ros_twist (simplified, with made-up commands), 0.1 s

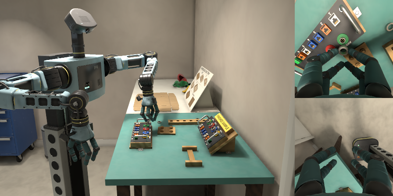R 364 -390 111, 0 0 -100, -99 11 0, 38, tips 18 -27 131, 19 27 131, -19 26 131, -19 -26 131. L 385 155 84, 10 -2 -99, 31 95 1, 21, tips 19 17 131, 19 -20 131, -19 -5 130, -19 9 130. Base. Camera 951 -1045 561, -42 87 -26, 90 43 -3

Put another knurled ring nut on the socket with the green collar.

right_twist: {linear: {x: 0.000, y: 0.000, z: 0.000}, angular: {x: 0.00, y: 0.00, z: 0.00}}
right_gripper: {position: 0.038}
right_thumb: {thumb_x: 0.000, thumb_y: 0.000, thumb_z: 0.000}
right_index: {index_x: 0.000, index_y: 0.000, index_z: 0.000}
right_middle: {middle_x: 0.000, middle_y: 0.000, middle_z: 0.000}
right_ring: {ring_x: 0.000, ring_y: 0.000, ring_z: 0.000}
left_twist: {linear: {x: 0.006, y: 0.008, z: -0.028}, angular: {x: 0.00, y: 0.00, z: 0.00}}
left_gripper: {position: 0.006}
left_thumb: {thumb_x: 0.000, thumb_y: 0.000, thumb_z: 0.000}
left_index: {index_x: 0.000, index_y: 0.000, index_z: 0.000}
left_middle: {middle_x: 0.000, middle_y: 0.000, middle_z: 0.000}
left_ring: {ring_x: 0.000, ring_y: 0.000, ring_z: 0.000}
cmd_vel: {linear: {x: 0.000, y: 0.000}, angular: {z: 0.00}}
